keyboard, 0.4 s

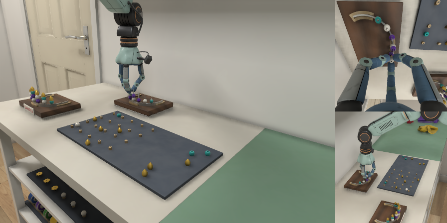R -129 225 836, 0 100 1, -93 0 -37, 9, tips 0 -11 146, 12 6 146, -11 6 146. Base. Camera 303, 1 35 94, 100 -4 0

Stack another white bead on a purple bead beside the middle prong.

> f10 x9 thumb 0 -1 1 index 1 0 1 middle 0 2 1
